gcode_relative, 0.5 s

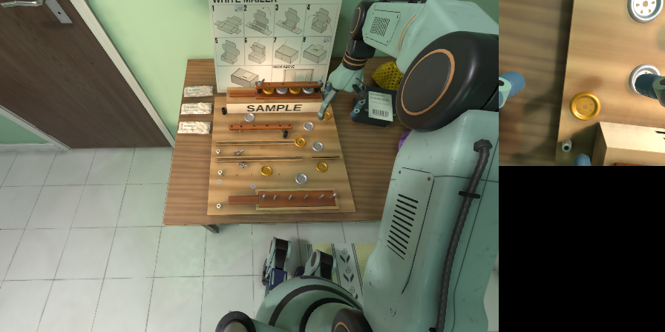R 550 93 78, -17 -5 -98, 6 100 -6, 107, tips 0 -64 147, 52 30 146, -52 30 146. Base. Camera 37 228 615, 39 12 -91, 29 -96 0

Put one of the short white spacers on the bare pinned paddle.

G91 G1 X14.8 Y3.0 Z-5.1 A1.7 B-2.3 C5.0 S68.1
M100 (thumb) 0.0 13.5 0.2
M100 (index) -16.1 -9.1 -8.3
M100 (middle) 15.9 -9.1 -8.3
